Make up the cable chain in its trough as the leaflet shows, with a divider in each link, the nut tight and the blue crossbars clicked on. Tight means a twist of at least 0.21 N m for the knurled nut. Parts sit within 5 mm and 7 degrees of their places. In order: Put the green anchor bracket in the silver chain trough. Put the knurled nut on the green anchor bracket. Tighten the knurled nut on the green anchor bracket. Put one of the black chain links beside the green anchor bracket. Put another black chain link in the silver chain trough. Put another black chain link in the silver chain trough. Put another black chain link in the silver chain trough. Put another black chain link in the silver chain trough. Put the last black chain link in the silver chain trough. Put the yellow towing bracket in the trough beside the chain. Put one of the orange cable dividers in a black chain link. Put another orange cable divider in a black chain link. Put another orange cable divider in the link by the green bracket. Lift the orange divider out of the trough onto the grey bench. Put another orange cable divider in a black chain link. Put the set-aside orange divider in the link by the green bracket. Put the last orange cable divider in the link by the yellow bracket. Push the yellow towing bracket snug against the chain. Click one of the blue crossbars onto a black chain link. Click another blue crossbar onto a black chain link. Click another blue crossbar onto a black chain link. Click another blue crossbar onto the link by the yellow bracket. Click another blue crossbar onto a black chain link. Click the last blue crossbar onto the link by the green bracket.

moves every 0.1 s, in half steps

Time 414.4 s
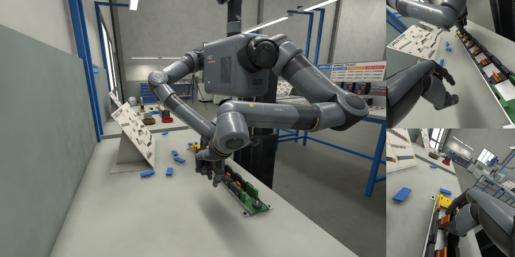C514 R510590486480596519496479598008t517529624i525562625m506545568r487541561e459506480 L513579389497600504548505413012t517474623i525434625m506456575r487460567e607527388

R489502491511508466500
R490502492509508467500
R492502491510506472500
R491502494503504476500
R493502500490502482500
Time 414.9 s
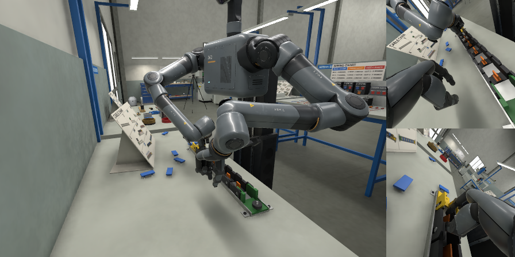C514 R508591484511596526495474597008t517529624i525562625m506545568r487541561e452506490 L513579389497600504548505413012t517474623i525434625m506456575r487460567e607527388

R495502506479500487500
R493504512474500491500
R493504512478500493500
R496502505488500496500
hold
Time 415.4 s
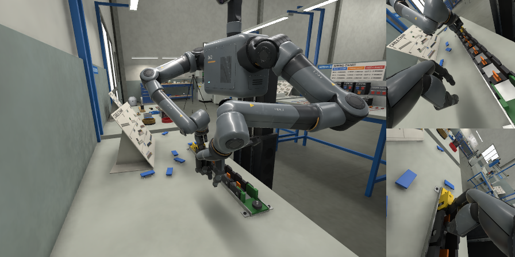C514 R508591486518598509494492599008t517529624i525562625m506545568r487541561e446502498 L513579389497600504548505413012t517474623i525434625m506456575r487460567e607527388

hold
Rt500503499i500497499
Rt500501500i500499500
Rt500499500i500501500
Rt500498500i500501500
